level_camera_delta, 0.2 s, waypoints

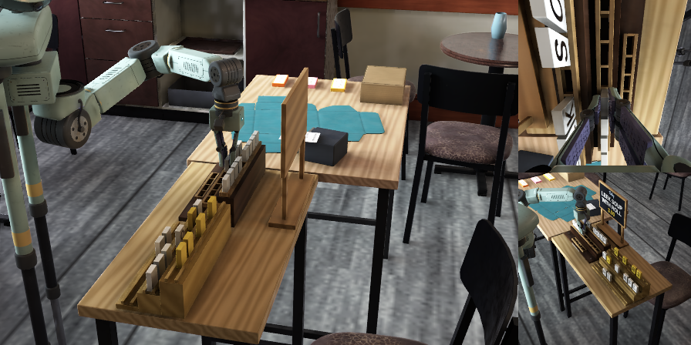R -87 760 1683, 0 100 0, -97 0 23, 11. Base. Camera 852, 0 43 90, 100 0 0

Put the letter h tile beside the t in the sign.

R500500500500500500515 B500500500
